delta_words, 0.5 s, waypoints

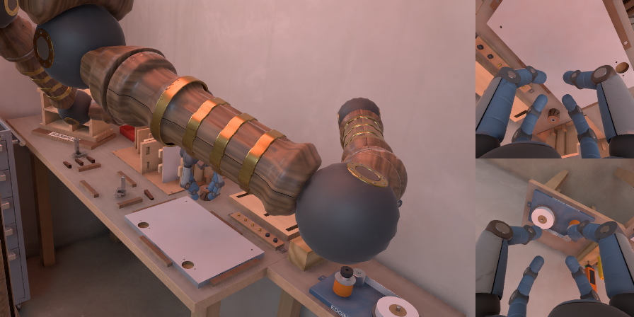R 343 530 843, 29 95 10, -33 1 94, 65, tips 0 -43 179, 43 0 179, 0 43 179, -43 0 179. L -38 662 1206, 10 99 3, -66 9 -75, 46, tips 0 33 178, 33 0 179, 0 -33 179, -33 0 179. Base. Camera 822, 4 41 91, 99 -10 0

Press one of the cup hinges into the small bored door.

R right 0 tipaway 0 open 1t500500500i500500500m500500500r500500500 L left 100 up 43 away 86 tipaway 13 cw 29 tipleft 1 open 1t500500500i500500500m500500500r500500500 B500500500
